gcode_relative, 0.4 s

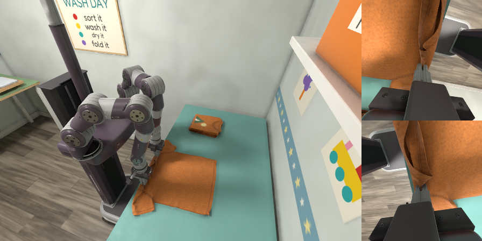R 278 -121 817, -1 0 -100, 100 4 -1, 4. L 267 77 820, -1 1 -100, -100 -5 1, 3. Base. Camera 632 -543 1662, -24 74 -63, 95 31 0

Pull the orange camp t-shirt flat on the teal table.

T1 G91 G1 X-5.9 Y0.0 Z2.0 A0.0 B-0.2 C0.0 S4.3
T2 G91 G1 X-5.9 Y0.0 Z1.9 A0.0 B-0.2 C0.0 S0.0
M100 (base) -51.4 0.0 0.0
